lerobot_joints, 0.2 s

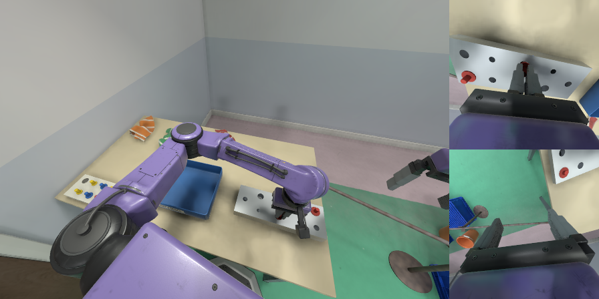R joints 152 47 33 97 -22 -101 59, 498 -312 1040, 0 0 -100, 0 100 0, 94. L joints 85 14 92 108 -57 -113 143, 366 -47 870, 0 0 -100, -22 98 0, 9. Torso joints 677. Base. Head 28 48. Camera 120 37 1391, 59 31 -74, 47 -88 0
{"right_j1.pos": 152.3, "right_j2.pos": 46.6, "right_j3.pos": 33.2, "right_j4.pos": 96.8, "right_j5.pos": -21.7, "right_j6.pos": -100.9, "right_j7.pos": 58.7, "right_grip.pos": 100, "left_j1.pos": 85.0, "left_j2.pos": 14.1, "left_j3.pos": 91.9, "left_j4.pos": 107.8, "left_j5.pos": -57.4, "left_j6.pos": -112.7, "left_j7.pos": 143.1, "left_grip.pos": 10, "t1.pos": 676.8, "forward.pos": 0.0, "left.pos": 0.0, "turn_left.pos": 0.0, "pan.pos": 28.0, "tilt.pos": 48.1}

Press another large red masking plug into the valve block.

{"right_j1.pos": 152.3, "right_j2.pos": 46.6, "right_j3.pos": 33.2, "right_j4.pos": 96.8, "right_j5.pos": -21.7, "right_j6.pos": -100.9, "right_j7.pos": 58.8, "right_grip.pos": 100, "left_j1.pos": 84.5, "left_j2.pos": 14.2, "left_j3.pos": 91.6, "left_j4.pos": 107.9, "left_j5.pos": -58.1, "left_j6.pos": -112.4, "left_j7.pos": 142.9, "left_grip.pos": 0, "t1.pos": 676.9, "forward.pos": 0.1, "left.pos": 0.0, "turn_left.pos": 0.0, "pan.pos": 28.0, "tilt.pos": 48.1}
